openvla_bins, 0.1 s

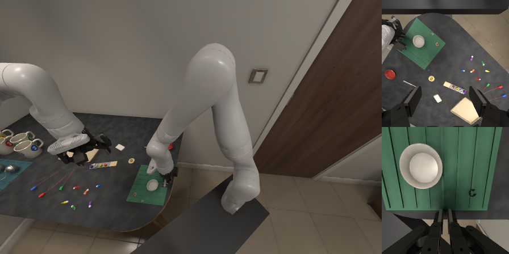R -116 284 684, 0 71 70, 11 -70 71, 8. L -374 117 497, 0 71 70, -83 39 -40, 85. Camera 709, 0 -71 -70

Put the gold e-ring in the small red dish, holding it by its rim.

128 128 128 128 128 128 17 128 128 128 128 128 128 255
